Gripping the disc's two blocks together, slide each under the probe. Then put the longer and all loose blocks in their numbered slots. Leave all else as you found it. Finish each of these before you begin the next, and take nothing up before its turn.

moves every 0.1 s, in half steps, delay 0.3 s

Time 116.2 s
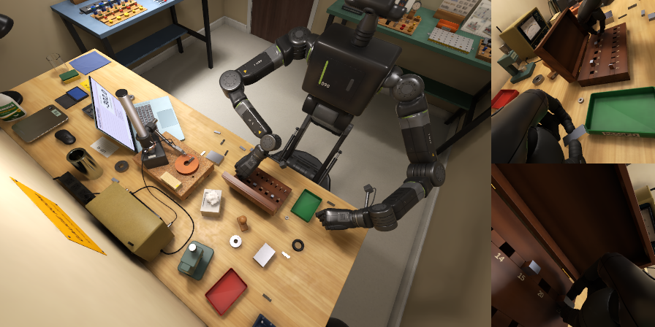C557 R502724383470592524439501421001t515535624i516558625m507545563r489543556l478542551e490658456 L584714331490598517599511495003t518466606i518443608m507455563r490458556l478458551e676677363

Rm500500505r500498506l501498505 L479482535513460501500
R500492503m500498507l501499503 L480482537513460501500
R500482503r500500503l500500502 L480482537514460499500
R501470502500498500500t500497500i500503500m500499504r500500502l500500502 L480484537514460499500
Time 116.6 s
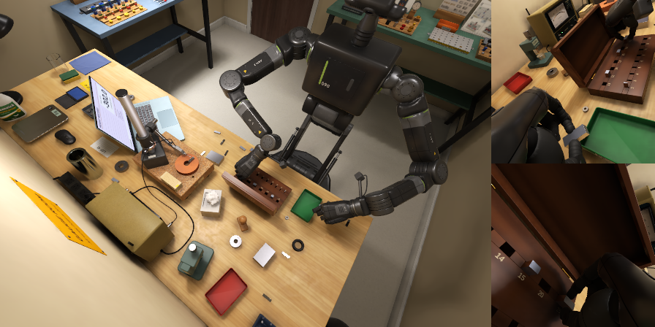C557 R502724383470592524439501421005t515533624i516561625m507545565r490541558l478540552e490658456 L580711337484596522597511524003t518466606i518443608m507455563r490458556l478458551e680678366

R504462502500492497500r500500502 L479484535513460501500
R509458506501482494500t500497500m499500502r500500502l501500502 L480484537513460501500
R513458508501470492500r500500502l501500502e478466524 L480484537514460499500
R520456508502462489500r500500502 L480484537513458498500
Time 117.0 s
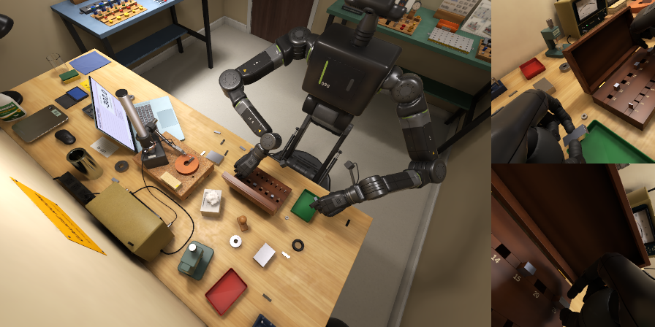C557 R502721383470592524440501420006t515532624i515562625m507543572r490540563l478539556e489657456 L576708344478594526587507550003t518466606i518443608m507455563r490458556l478458551e680681368

R523458508503460488500l500500501 L480484537513458498500
R526458508503458488500l500500501 L478484538513460501500
R526460508503458488500 L479484535513460501500
R529460509503460488500 L480486537513460501500
